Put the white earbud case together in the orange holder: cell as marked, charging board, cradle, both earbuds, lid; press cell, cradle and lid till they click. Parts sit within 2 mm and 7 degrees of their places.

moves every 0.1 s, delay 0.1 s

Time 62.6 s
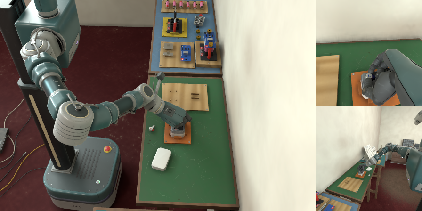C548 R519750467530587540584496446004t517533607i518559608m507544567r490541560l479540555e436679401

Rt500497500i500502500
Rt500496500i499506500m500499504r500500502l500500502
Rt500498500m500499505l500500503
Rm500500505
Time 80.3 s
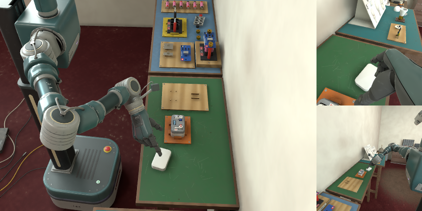C548 R495745430554583490481500402068t515489623i515601625m506544574r490540566l479539560e429679398

R491514490499518499500
R496512494499511500500
R500510497500505500500
hold
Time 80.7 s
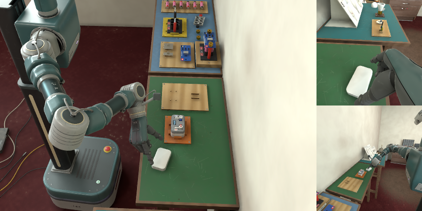C548 R494751426553583482467500405068t515489623i515601625m506544574r490540566l479539560e433682400

hold
hold
R503506500
R506513499500501501500
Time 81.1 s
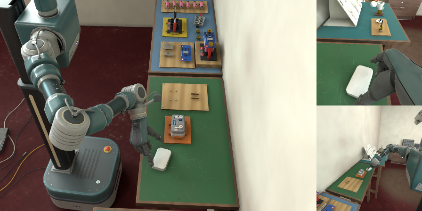C548 R494751426553583482468500405068t515489623i515601625m506544574r490540566l479539560e434683400

R508515498
R508513498
R505510498
R503507500
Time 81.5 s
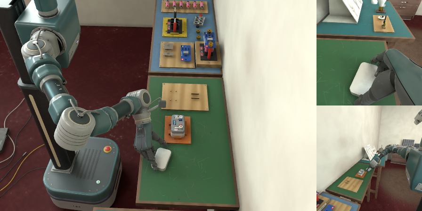C548 R498758425552583482467500406068t515489623i515601625m506544574r490540566l479539560e436685401

R501503501
R500501501
hold
Rt500508501i500496500
Ri500496500
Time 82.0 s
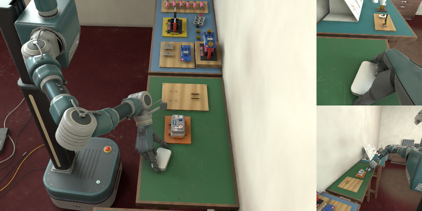C548 R498759425552583482467500406065t515491624i515600626m506544574r490540566l479539560e437685402

Ri500498500
Rt500503501i500502500
Rt500509502i500496501m500500498r500500498l500500498
Rt500515503i500490502m500500497r500500497
